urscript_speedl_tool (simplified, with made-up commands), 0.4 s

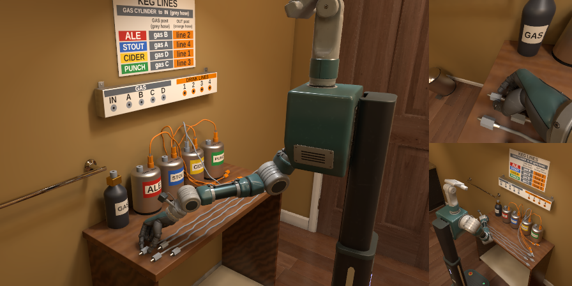R -229 711 990, -28 79 -55, -79 14 60, 11, tips 15 28 124, 16 64 125, 7 43 74, -10 40 66, -22 39 60. Base. Camera 727, 0 32 95, 100 -1 0

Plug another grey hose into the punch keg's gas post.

speedl(in_tool([0.000, 0.000, 0.000, 0.00, 0.00, 0.00]), a=5)
rq_move(241)
set_thumb([0.000, 0.010, 0.000])
set_index([0.002, -0.013, -0.001])
set_middle([0.000, 0.000, 0.000])
set_ring([0.000, 0.000, 0.000])
set_little([0.000, 0.000, 0.000])
set_base([0.000, 0.000, 0.000])
